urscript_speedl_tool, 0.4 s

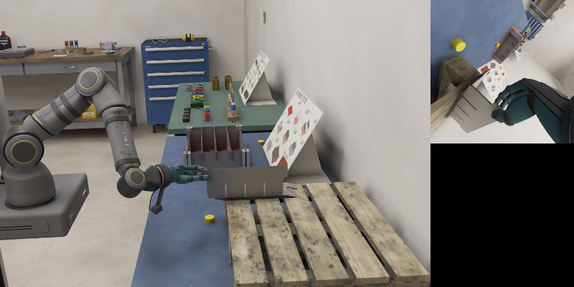R -45 485 1161, 99 10 3, -3 0 100, 12, tips 12 27 105, 20 51 105, 5 51 105. Base. Camera 1444, -1 32 95, 100 3 0

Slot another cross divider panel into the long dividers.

speedl(in_tool([-0.008, 0.001, 0.049, -0.01, 0.92, -0.02]), a=5)
rq_move(218)
set_thumb([0.000, 0.000, 0.000])
set_index([0.000, 0.000, 0.000])
set_middle([0.000, 0.000, 0.000])
set_base([0.000, 0.000, 0.000])
